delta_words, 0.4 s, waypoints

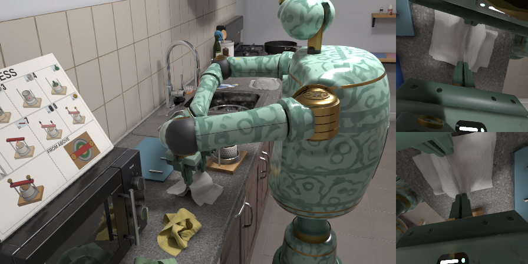R -11 655 1213, 6 99 9, -86 0 51, 3. L -56 655 1128, 11 97 20, 87 0 -50, 2. Base. Camera 726, -1 39 92, 100 4 0

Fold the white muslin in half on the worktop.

R right 0 close 3 L right 0 close 2 B500500500
